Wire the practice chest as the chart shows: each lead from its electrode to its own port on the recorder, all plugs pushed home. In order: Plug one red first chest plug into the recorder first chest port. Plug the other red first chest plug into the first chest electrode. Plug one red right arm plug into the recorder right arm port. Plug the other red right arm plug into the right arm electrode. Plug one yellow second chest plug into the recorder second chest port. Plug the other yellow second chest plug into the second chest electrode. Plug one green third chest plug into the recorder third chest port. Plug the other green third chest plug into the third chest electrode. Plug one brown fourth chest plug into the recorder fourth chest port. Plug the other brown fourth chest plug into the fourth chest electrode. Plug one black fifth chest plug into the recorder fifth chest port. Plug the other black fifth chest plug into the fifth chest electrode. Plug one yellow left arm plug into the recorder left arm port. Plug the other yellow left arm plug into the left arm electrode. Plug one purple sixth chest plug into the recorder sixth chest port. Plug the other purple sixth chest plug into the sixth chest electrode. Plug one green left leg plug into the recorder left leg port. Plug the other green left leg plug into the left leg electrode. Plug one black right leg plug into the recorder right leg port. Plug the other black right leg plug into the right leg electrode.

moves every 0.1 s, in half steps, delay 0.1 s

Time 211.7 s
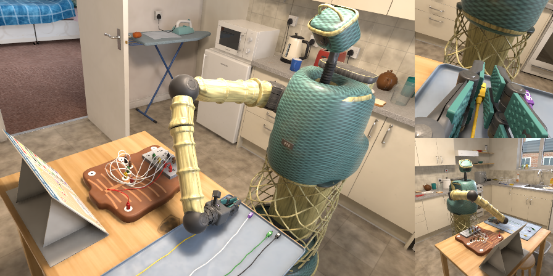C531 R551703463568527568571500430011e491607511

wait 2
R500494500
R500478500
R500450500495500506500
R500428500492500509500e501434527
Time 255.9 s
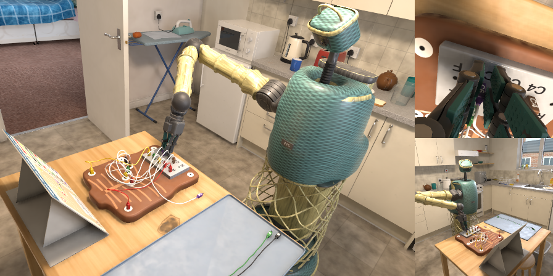C531 R477690533480596479573500431011e497607661

hold
R500500500500500500510
R500500500500500500508
hold
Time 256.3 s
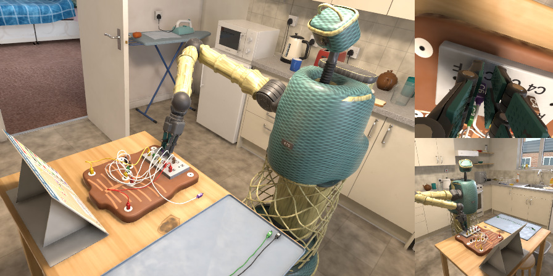C531 R477691533480596479573500431019e497607662

hold
R502498499
R502488501
R502476501502500499500
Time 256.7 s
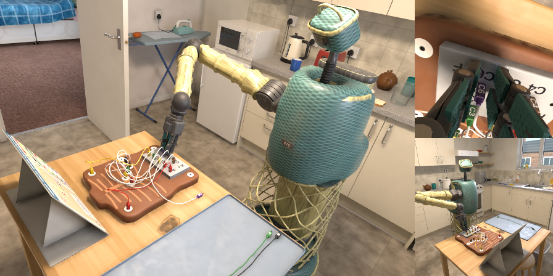C531 R477689533480596479573500431019e498607662

R506458498505500494500
R508442493510500491500
R511432486516500485500
R515434479521500479500
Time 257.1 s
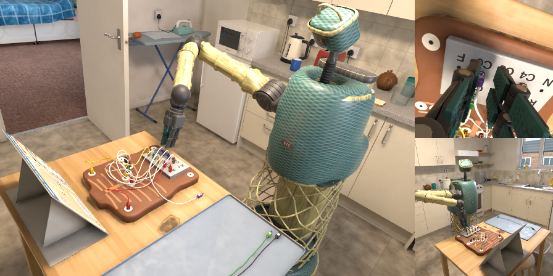C531 R479677532488599488572500431019e497597657

R518446470524498476500
R522464462528498475503
R528484452528500473500e469418378
R532502445528500473503e465440371
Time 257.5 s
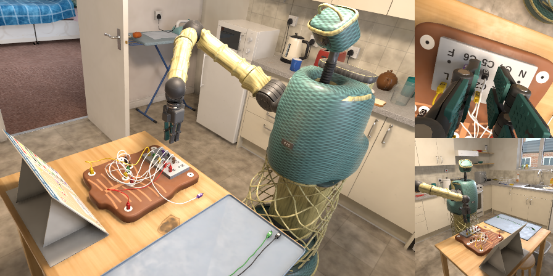C531 R484670523507599508573500431023e492576636

R534512444528498473500e465458366
R535514442528498473500e470470367
R535512440526500474500e473482370
R535514440526500476504e475494372
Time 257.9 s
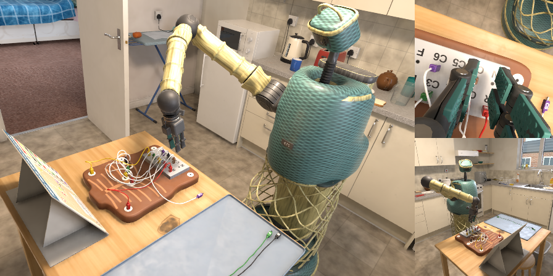C531 R492673510526592528573500432026e486569606

R535516442526500476500e478504373
R535516442526498474500e481516376
R533516442526500474500e484524380
R533518442526500476503e486532381
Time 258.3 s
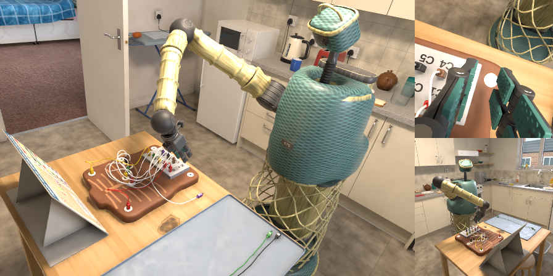C531 R499677498542578546574500433030e481571579

R533518441526500476500e491538384
R533518441528500475500e494546385
R533520441528498475500
R533520442526498474503
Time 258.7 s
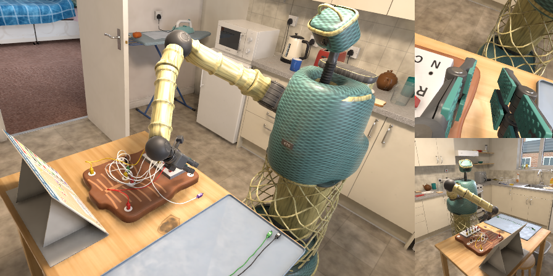C531 R505680486553561559575500433030e480581554

R532524447526500476500
R530530454526500476500e504568413
R524540468525500478500e500576429
R518546484522500481500
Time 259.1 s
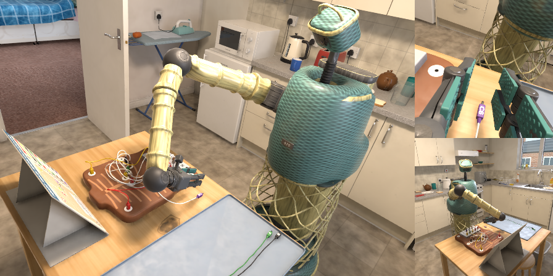C531 R511687476561538569575500434033e481595534

R512540497514500485500
R506528500508500491500
R502514501503500497500
R501506502502500499500
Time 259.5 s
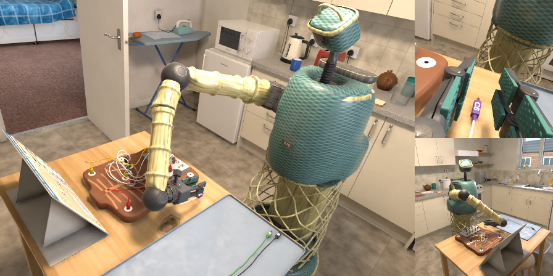C531 R513693476564528572575500434033e481603529

hold
hold
R502508499500502500495
R504520499500504500487
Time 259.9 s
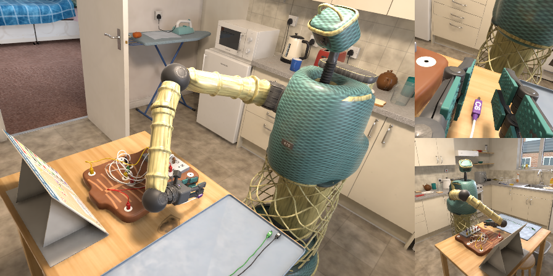C531 R513694476564528572574500433030e481604529

R505532496500506500500
R505534496500506500500
R506532498500504500500
R504526501e496520501
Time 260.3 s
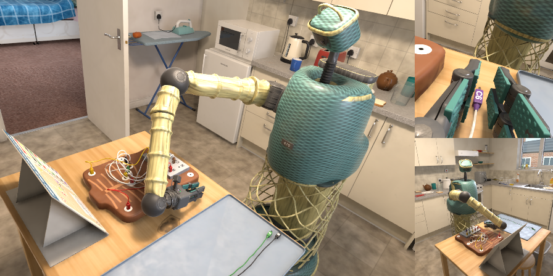C531 R514701475567527569572500431020e481608528

R502518501
R501512502
R502508499
R502504499
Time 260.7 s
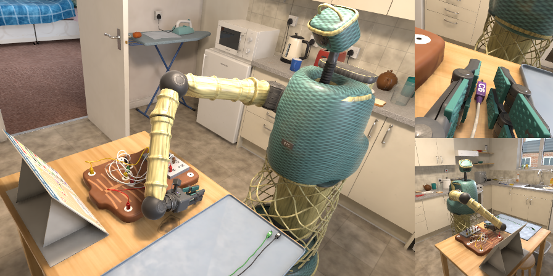C531 R514704476567527569572500430021e481610528

hold
R500504500498502501490
R502504499498502501490
R502504499500500500490
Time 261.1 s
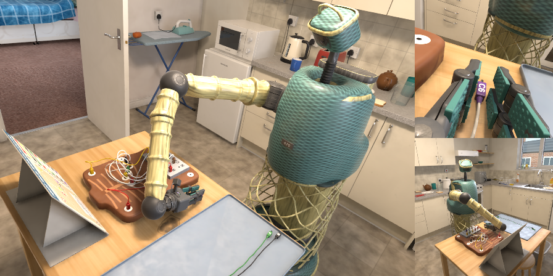C531 R514704476567527569571500430012e480610528

R502504499500500500494
R502504499498500501494
R502504499498500501494
hold
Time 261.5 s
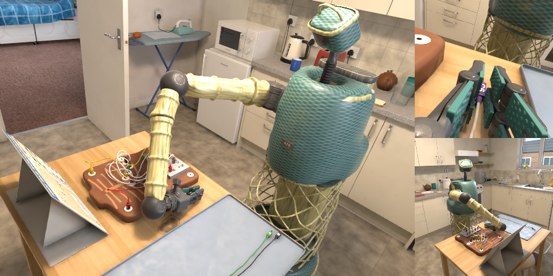C531 R514704476567527569572500430011e481610528

hold
R502494499499500502500
R502480499495500504500
R499456502492500507500
R493434506489500512500e499436538
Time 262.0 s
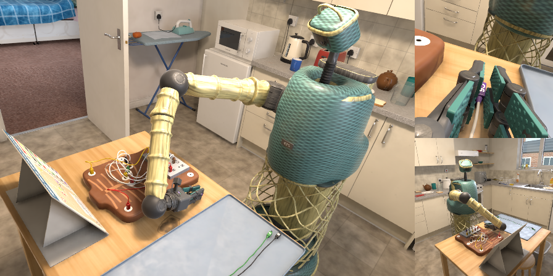C531 R514701476567530568572500430011e481605530

R486416510486500517500e499420554
R481406514482500518500e504408563
R477400515479500521500e509402572
R474400518477500521500e512406576
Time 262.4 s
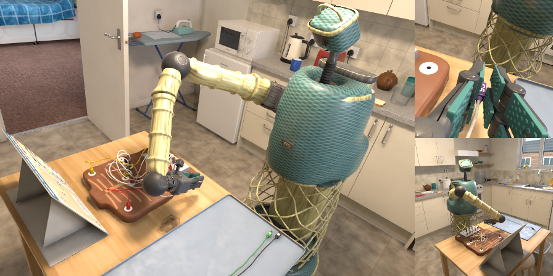C531 R510680479561549563572500430011e481586543

R470406519477500521500e515414579
R465416523478500523500e515426581
R450434529478500523500e512444584
R433454536478500523500e507460588
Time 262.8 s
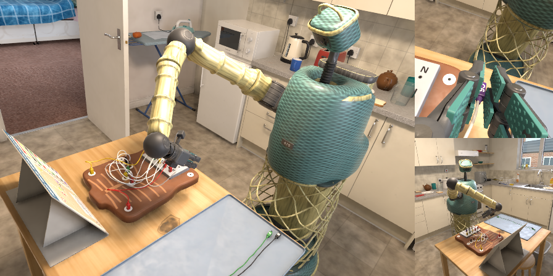C531 R504663483552566553572500430011e484570561

R419476542476498524500e503474589
R413490544476498524500e501484589
R411494545476500526500e502492593
R410496547476500526500e504498593
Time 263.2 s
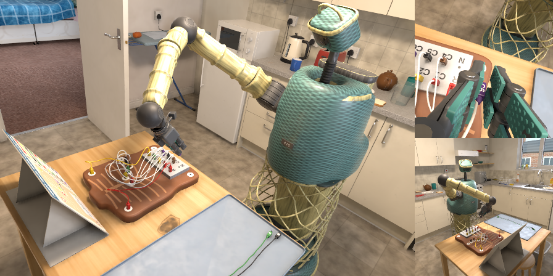C531 R486658492539583540572499430011e484566581

R408498548474498526500e505502594
R410498547474498526500e505506594
R410498547474500526500e506512594
R410500549476500526500e508518593
